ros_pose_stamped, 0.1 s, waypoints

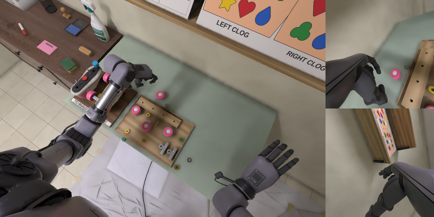R 444 -256 299, 75 -49 -44, 58 16 80, 96, tips 15 -12 123, 26 105 124, 5 106 125, -16 106 122, -40 102 103. L 506 323 155, 0 0 -100, -86 51 0, 16, tips 16 -24 108, 23 -68 109, 5 -44 73, -11 -40 65, -27 -38 59. Base. Head 33 69. Camera 207 30 869, 30 20 -93, 54 -84 0
right_pose: {position: {x: 0.4437, y: -0.2555, z: 0.2990}, orientation: {x: 0.634, y: 0.565, z: 0.138, w: 0.510}}
right_gripper: {position: 0.0960}
right_thumb: {thumb_x: 0.0150, thumb_y: -0.0120, thumb_z: 0.1231}
right_index: {index_x: 0.0259, index_y: 0.1054, index_z: 0.1244}
right_middle: {middle_x: 0.0050, middle_y: 0.1062, middle_z: 0.1253}
right_ring: {ring_x: -0.0161, ring_y: 0.1062, ring_z: 0.1217}
right_little: {little_x: -0.0397, little_y: 0.1020, little_z: 0.1032}
left_pose: {position: {x: 0.5063, y: 0.3232, z: 0.1553}, orientation: {x: 0.495, y: -0.869, z: -0.001, w: 0.000}}
left_gripper: {position: 0.0165}
left_thumb: {thumb_x: 0.0158, thumb_y: -0.0244, thumb_z: 0.1080}
left_index: {index_x: 0.0229, index_y: -0.0683, index_z: 0.1092}
left_middle: {middle_x: 0.0050, middle_y: -0.0435, middle_z: 0.0731}
left_ring: {ring_x: -0.0113, ring_y: -0.0402, ring_z: 0.0654}
left_little: {little_x: -0.0271, little_y: -0.0378, little_z: 0.0586}
base: {forward: 0.0000, left: 0.0000, turn_left: 0.000}
head: {pan: 0.575, tilt: 1.201}

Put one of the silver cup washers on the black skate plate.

right_pose: {position: {x: 0.4437, y: -0.2546, z: 0.2988}, orientation: {x: 0.636, y: 0.565, z: 0.139, w: 0.507}}
right_ring: {ring_x: -0.0161, ring_y: 0.1062, ring_z: 0.1218}
left_pose: {position: {x: 0.5114, y: 0.2839, z: 0.1155}, orientation: {x: 0.387, y: -0.922, z: 0.003, w: 0.003}}
left_gripper: {position: 0.0183}
left_thumb: {thumb_x: 0.0158, thumb_y: -0.0242, thumb_z: 0.1081}
left_index: {index_x: 0.0228, index_y: -0.0697, index_z: 0.1097}
left_middle: {middle_x: 0.0050, middle_y: -0.0436, middle_z: 0.0742}
left_ring: {ring_x: -0.0115, ring_y: -0.0399, ring_z: 0.0654}
left_little: {little_x: -0.0272, little_y: -0.0379, little_z: 0.0587}
base: {forward: -0.0004, left: -0.0005, turn_left: 0.000}
head: {pan: 0.572, tilt: 1.200}
